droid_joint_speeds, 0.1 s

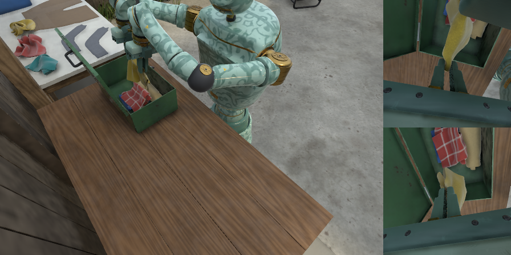R joints 113 51 -70 112 -128 134 105, 465 -222 305, 17 7 -98, -99 0 -17, 3. L joints 112 -9 -69 75 137 -137 46, 466 -112 304, 17 -6 -98, -98 -3 -17, 11. Torso joints 256. Base. Camera 732 578 863, -35 -48 -81, -79 61 -2

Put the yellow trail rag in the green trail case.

[0.00, 0.00, 0.00, 0.00, 0.00, 0.00, 0.00, 0.99, 0.00, 0.00, 0.00, 0.00, 0.00, 0.00, 0.00, 0.94, 0.000, 0.000, -0.202, -0.01]
